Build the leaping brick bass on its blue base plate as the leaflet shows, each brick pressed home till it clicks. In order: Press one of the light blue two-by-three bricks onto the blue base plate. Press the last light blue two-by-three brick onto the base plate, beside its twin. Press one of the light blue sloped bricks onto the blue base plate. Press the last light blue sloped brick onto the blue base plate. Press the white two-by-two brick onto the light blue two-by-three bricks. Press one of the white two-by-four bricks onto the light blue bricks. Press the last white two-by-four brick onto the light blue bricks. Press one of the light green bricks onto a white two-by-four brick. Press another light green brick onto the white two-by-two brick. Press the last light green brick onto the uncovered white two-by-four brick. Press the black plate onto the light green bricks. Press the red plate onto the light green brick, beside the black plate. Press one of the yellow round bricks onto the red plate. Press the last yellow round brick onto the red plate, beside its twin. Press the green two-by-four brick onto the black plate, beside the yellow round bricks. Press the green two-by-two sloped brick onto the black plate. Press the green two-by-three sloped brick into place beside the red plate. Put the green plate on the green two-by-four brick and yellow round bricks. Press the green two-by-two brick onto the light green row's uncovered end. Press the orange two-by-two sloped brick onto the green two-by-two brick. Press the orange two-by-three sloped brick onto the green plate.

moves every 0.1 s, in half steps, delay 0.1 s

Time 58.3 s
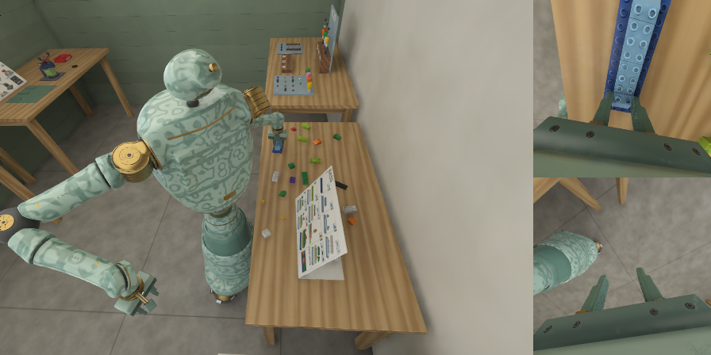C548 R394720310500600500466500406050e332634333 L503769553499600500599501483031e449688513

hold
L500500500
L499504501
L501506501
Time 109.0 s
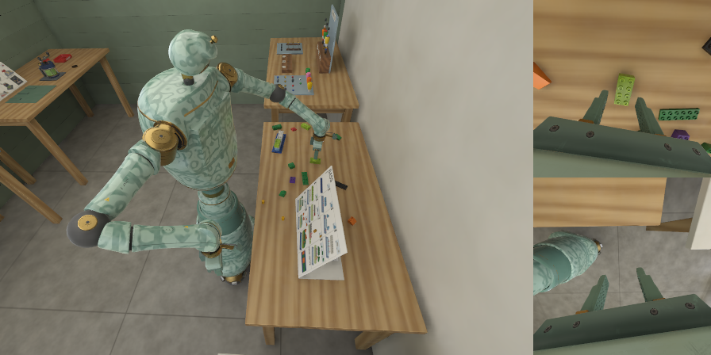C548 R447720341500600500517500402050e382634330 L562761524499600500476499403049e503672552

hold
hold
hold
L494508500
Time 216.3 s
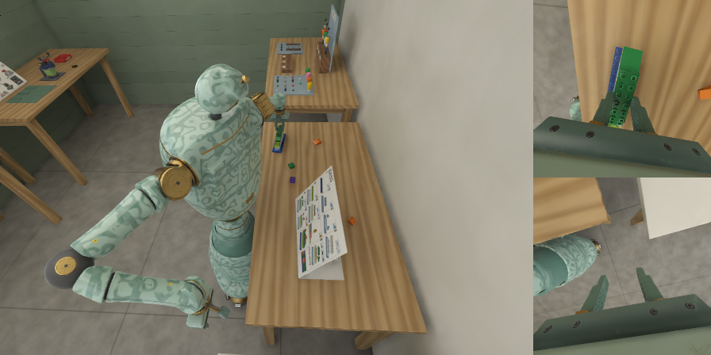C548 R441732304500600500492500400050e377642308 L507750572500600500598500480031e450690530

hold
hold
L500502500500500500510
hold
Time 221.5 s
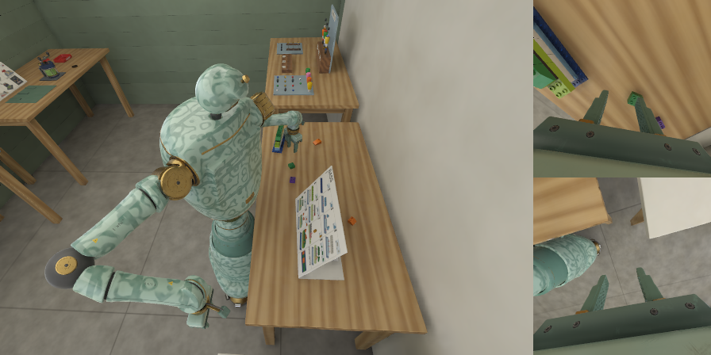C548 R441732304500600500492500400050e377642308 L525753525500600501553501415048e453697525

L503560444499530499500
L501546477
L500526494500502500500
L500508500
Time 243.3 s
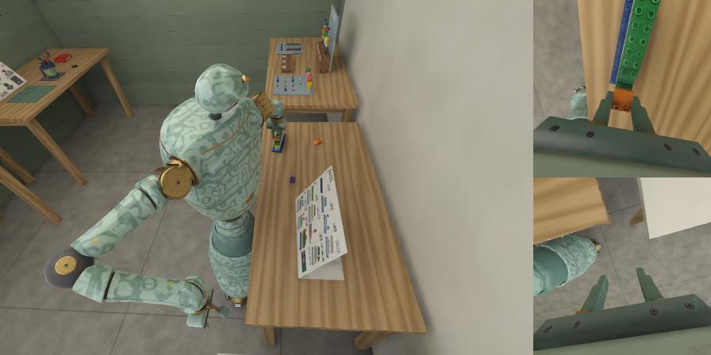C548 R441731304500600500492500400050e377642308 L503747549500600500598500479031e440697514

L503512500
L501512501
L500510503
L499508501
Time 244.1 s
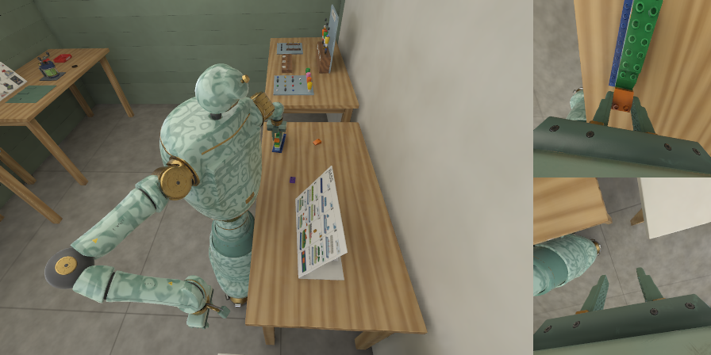C548 R441732304500600500492500400050e377642308 L503751549500600500598500479031e441699513

L500516500
hold
hold
L500506500
L500500500
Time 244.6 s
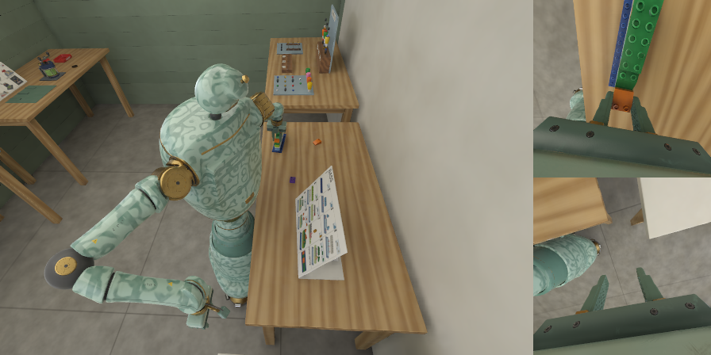C548 R441732304500600500492500400050e377642308 L503752549500600500598500479031e441699512

L500498500
hold
hold
L500498500500500500514
hold
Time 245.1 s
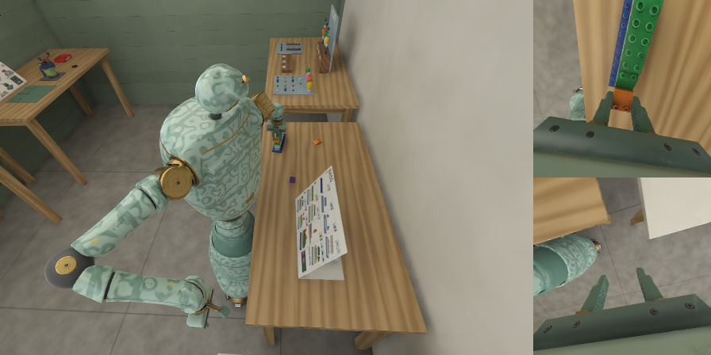C548 R441731304500600500492500400050e377642308 L503752549500600500598500479031e441699513

hold
hold
L500492500500500500503
L500478500e497492505
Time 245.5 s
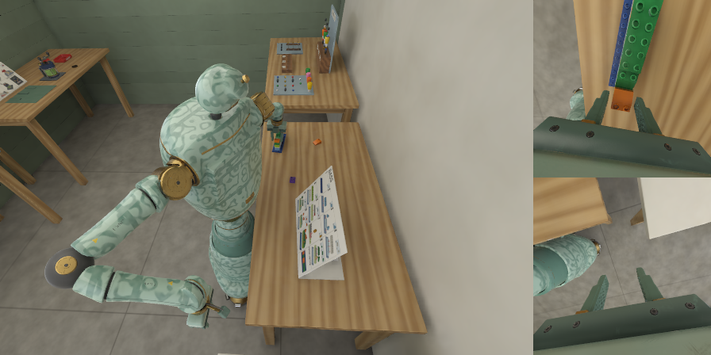C548 R441731304500600500492500400050e377642308 L503751549500600500598500479045e441699513

L508462503500504500500e500484521
L527450506500512500500e509476543
L556456515500526500500e533478561
L586474525500540500500e568490571
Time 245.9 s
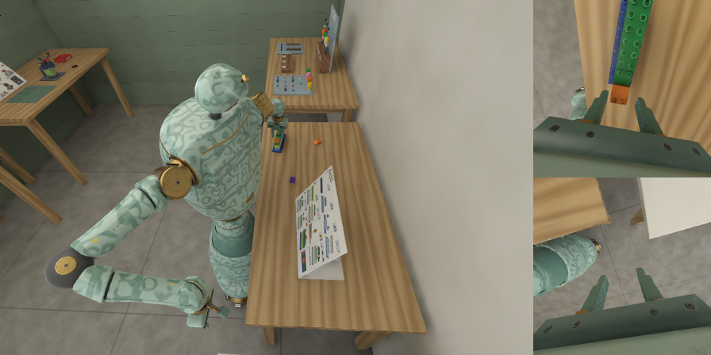C548 R441732304500600500492500400050e377642308 L505744550500600500597500476048e441696517

L610494533500548500500e595504565
L617508535500550500500e610512552
L618514537503550500500e615512539
L617518535503548500500e617510529
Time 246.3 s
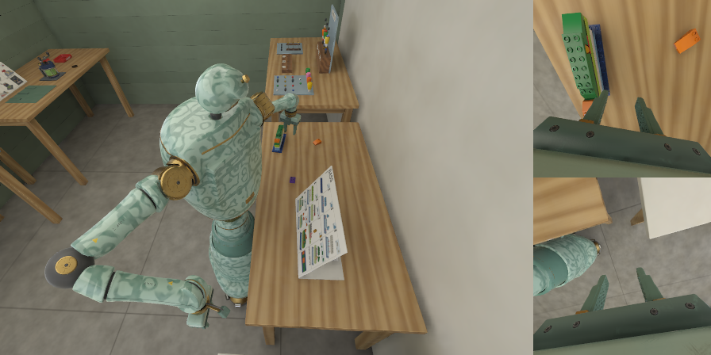C548 R441731304500600500492500400050e377642308 L526742556500600499585500447048e459695530

L617520535501546499500e619506520
L618522537501544499500
L615530536501542499500
L613540533501538499500
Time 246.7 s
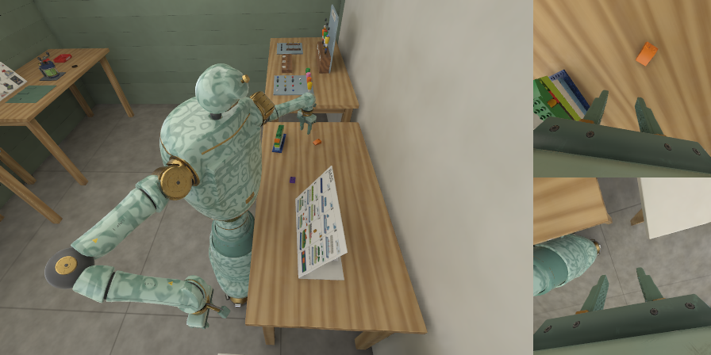C548 R441731304500600500492500400050e377642308 L550746563499600500563500422048e484696535

L593552529501530499500
L565566522503520497500
L535568512503512497500
L514552506
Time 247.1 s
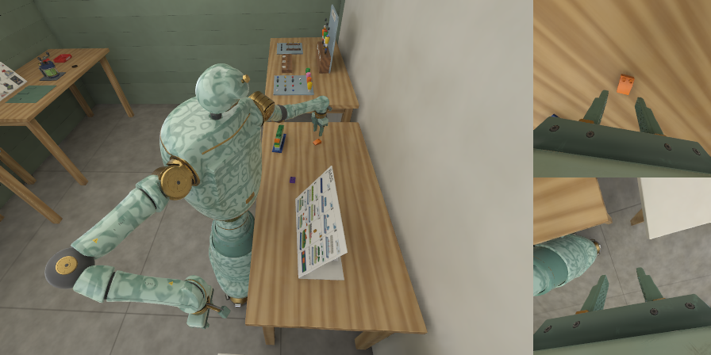C548 R441731304500600500492500400050e377642308 L569757569499600499544500410048e507692534

L504532502
hold
hold
hold
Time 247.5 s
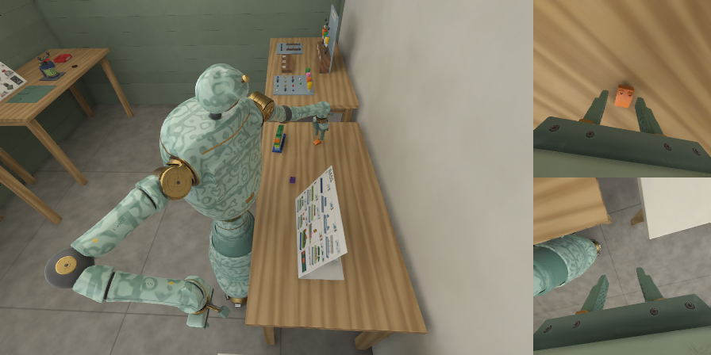C548 R441731304500600500492500400050e377642308 L571764569500600500542500409048e512692532

hold
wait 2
L499502499
hold
hold
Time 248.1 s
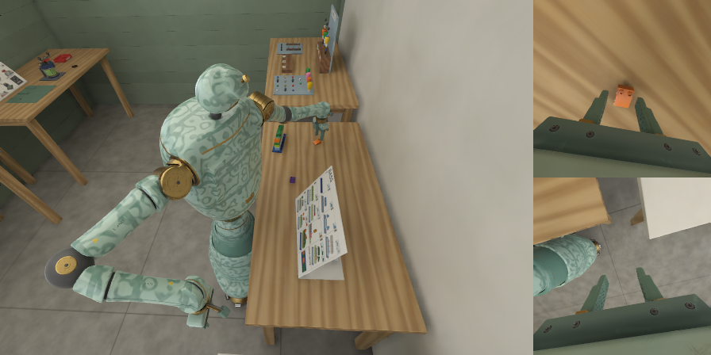C548 R441731304500600500492500400050e377642308 L571765569500600500542500409048e512692532

hold
L496506493500498500500
L491514487
L492526488500498500500
L496534496
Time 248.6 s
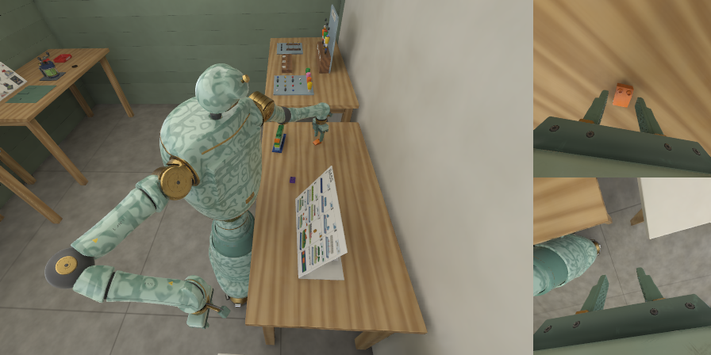C548 R441731304500600500492500400050e377642308 L570766568500600500543500410048e510693531

L500530500
L501520501500500500460
L500508500500500500460
L500502500499500499460
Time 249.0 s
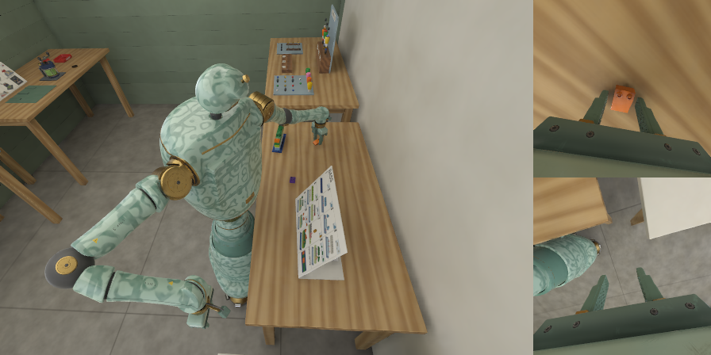C548 R441731304500600500492500400050e377642308 L570772567500600500543500410044e512694530

L500500500499500499490
L500496500500500500490
L500482500500500500490
L496464498500498500500
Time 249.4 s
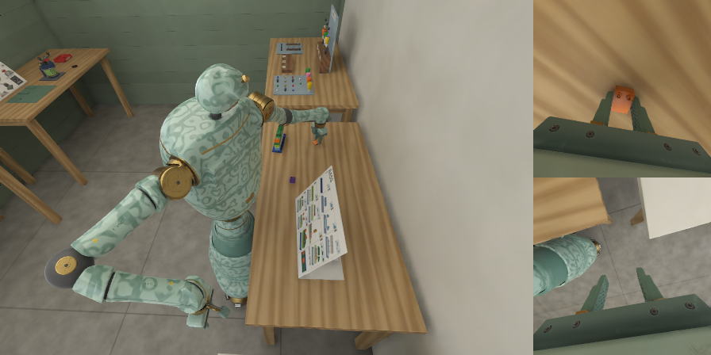C548 R441731304500600500492500400050e377642308 L570772567500600500543500410031e512694530

L477442499500490500500
L456426499500480500500
L423424501499468501500
L399432504497458500500
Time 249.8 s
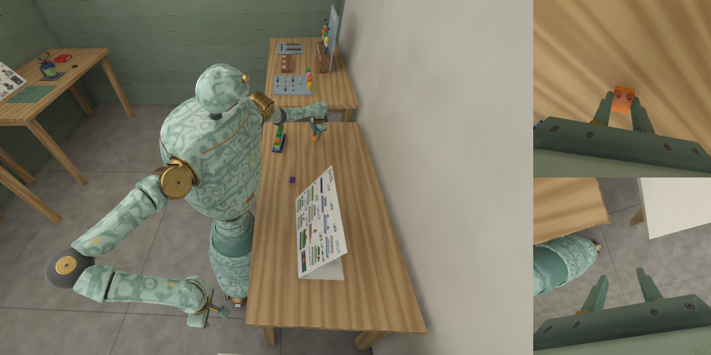C548 R441731304500600500492500400050e377642308 L566761567501600501549500413031e502695533

L383440507497454500500
L378446507499452501500e388502498
L375452507499452501500e391496492
L376456506499452501500e393488488
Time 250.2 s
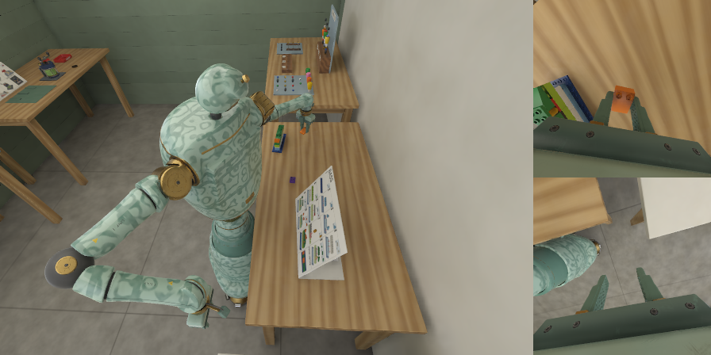C548 R441731304500600500492500400050e377642308 L544748569501600501574499432031e479696535

L375462504499450501500e395480484
L377472500497450503500e399480477
L393492497497454503500e417488470
L417510494499462501500e440500465
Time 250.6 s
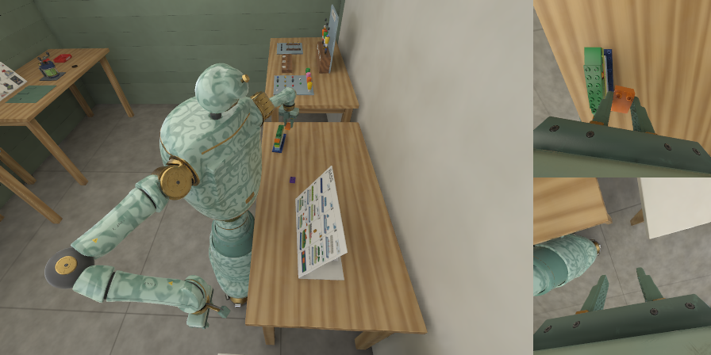C548 R441732304500600500492500400050e377642308 L518740570501600501592499462031e457693531

L453524496499476501500e471510470
L482530498
L497522500
hold
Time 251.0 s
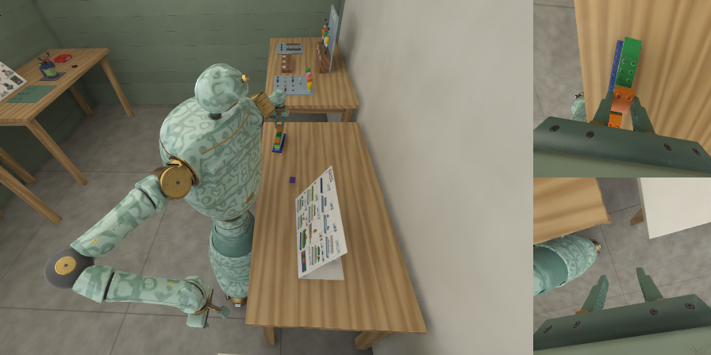C548 R441731304500600500492500400050e377641308 L507744569500600500598500479031e450694525

L500500500
hold
L500500500
L499504496
L499508493500498500500
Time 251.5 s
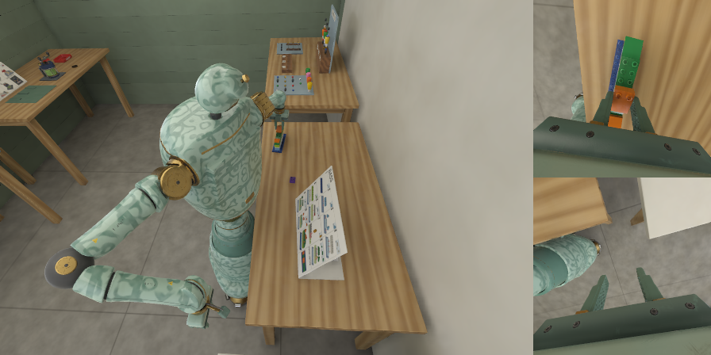C548 R441731304500600500492500400050e377642308 L507745569500600500598500479031e450695525

L500508494
L500508500
L501508504
L500508506
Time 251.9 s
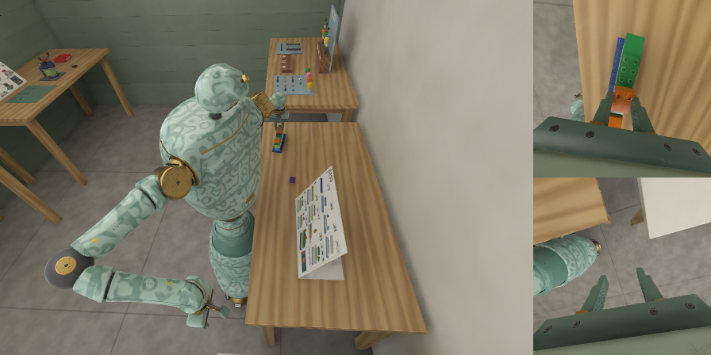C548 R441732304500600500492500400050e377642308 L507746568500600500598500480031e450696524

L500510503
L500516500
L500518500
L500522500
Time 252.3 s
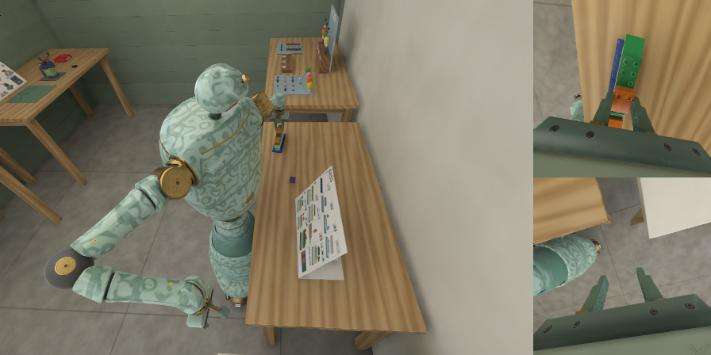C548 R441732304500600500492500400050e377642308 L507748568500600500598500480031e451696524

hold
hold
L500508500
L499502499
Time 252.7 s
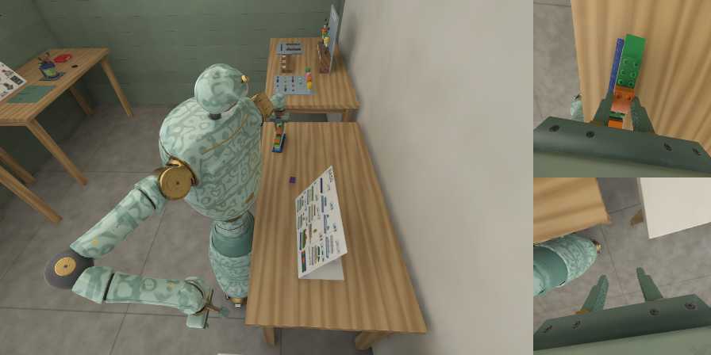C548 R441732304500600500492500400050e377642308 L507748568500600500598500480031e451697524

L499500499
hold
hold
L500500500500500500512
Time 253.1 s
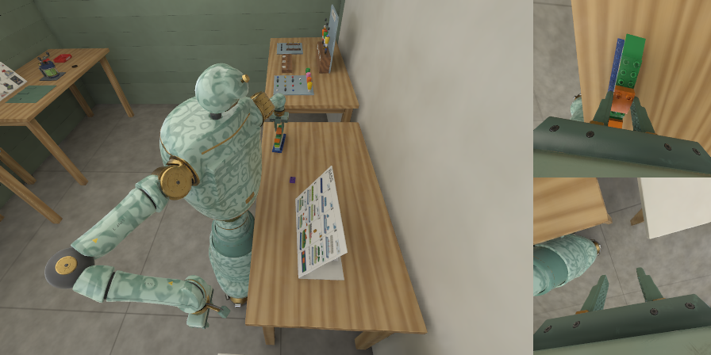C548 R441732304500600500492500400050e377642308 L507748568500600500598500480031e450697523

hold
hold
hold
hold
L500486500
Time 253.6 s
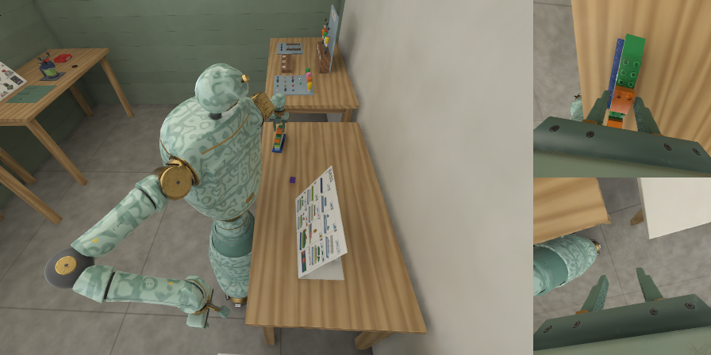C548 R441731304500600500492500400050e377642308 L507748568500600500598500480043e450697523

L501466499e494486511
L501460507e496482517
L503472519e506486519
L505488520
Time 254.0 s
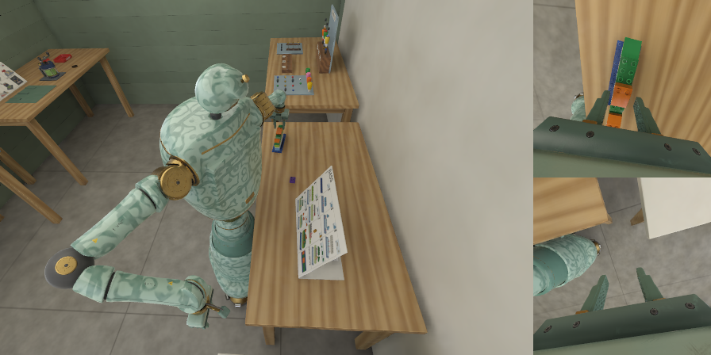C548 R441732304500600500492500400050e377642308 L507742569500600501598500480043e449694525

hold
L500500503
L497498500500500500465
hold
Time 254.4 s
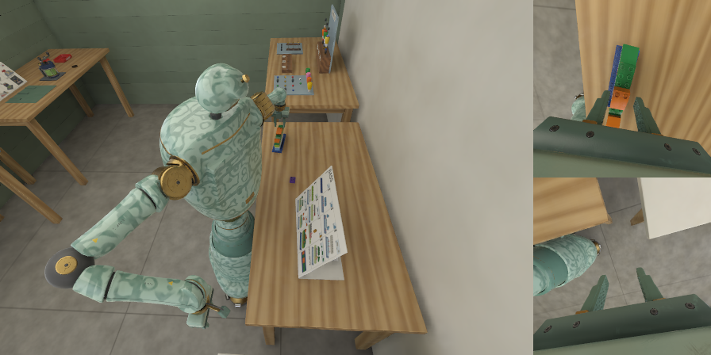C548 R441731304500600500492500400050e377642308 L507741571500600500598500480041e451693527

L500500500
hold
hold
L500504500
L500512500
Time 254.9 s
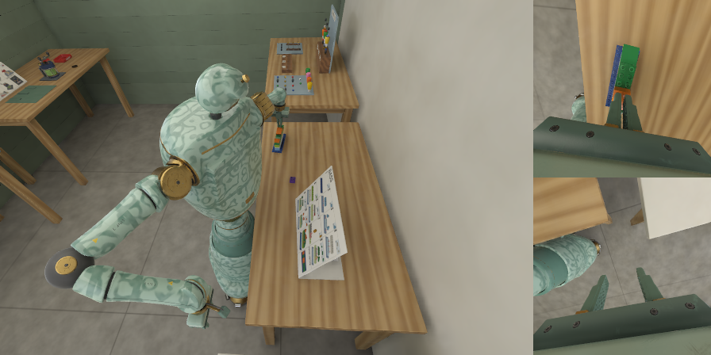C548 R441731304500600500492500400050e377642308 L507741571500600500598500480005e451693527

L500518500
L500520500
L500520500
L500524500
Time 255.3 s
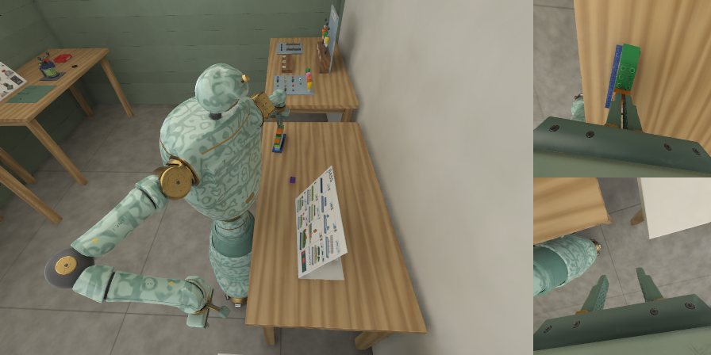C548 R441731304500600500492500400050e377642308 L507744571500600500598500480005e451694526

L499528501
L499532501
L499534501
hold
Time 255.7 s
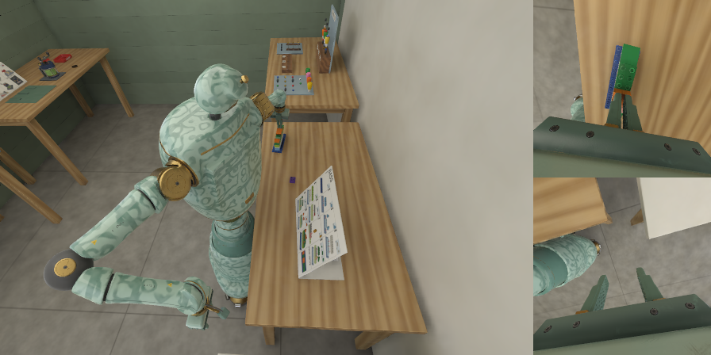C548 R440732303500600500492501400050e377642308 L507744571500600501598500480005e452695526

L499524501
L500506500
L500500500e499502499
L500498500
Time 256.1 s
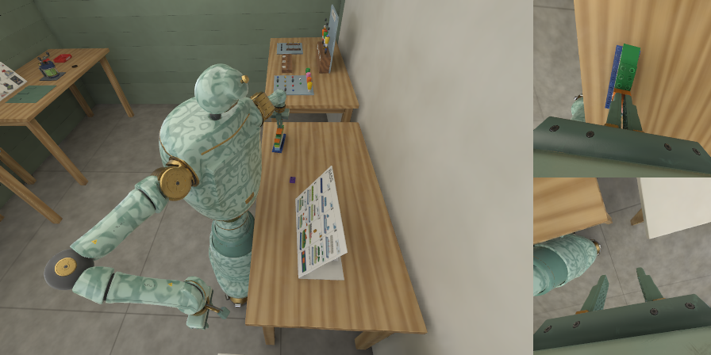C548 R441732304500600500492500400050e377642308 L507744571500600501598500480005e451694527

hold
hold
L500498500500500500540
L500486500500500500540
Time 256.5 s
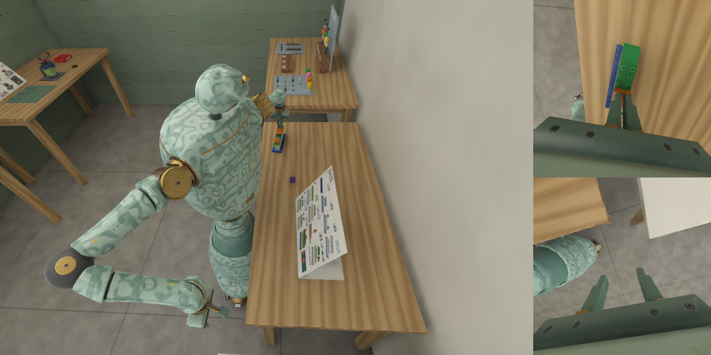C548 R441731304500600500492500400050e377642308 L507744571500600500598500480005e451695527

L503470503500500500540
L519454512500500500530
L540446526
L564448548e558462559
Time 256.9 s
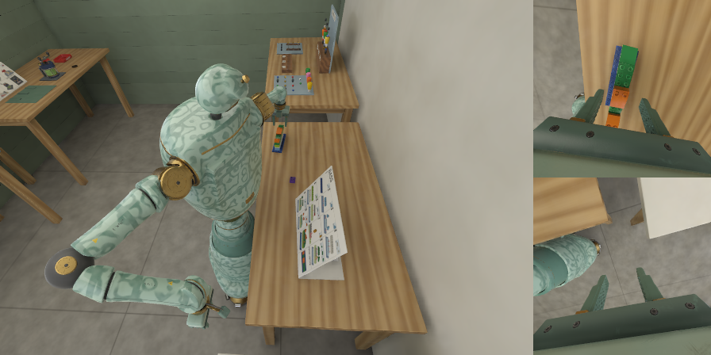C548 R441731304500600500492500400050e377642308 L509738572500600500598500480071e451691530

L580452563e583466560
L581454561e588466553
L569456551
L549466534
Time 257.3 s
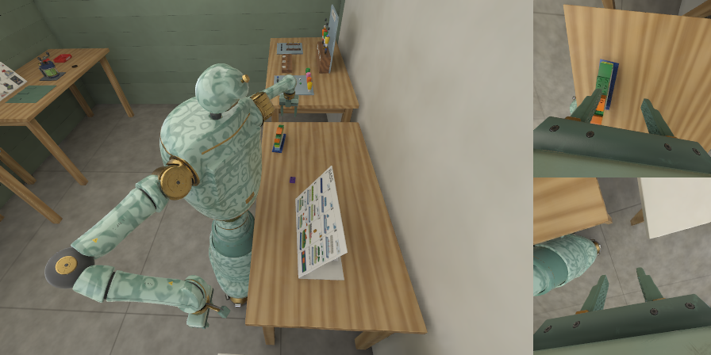C548 R441731304500600500492500400050e377642308 L523728583500600500598500480070e466683542

L530476522
L513488512
hold
hold
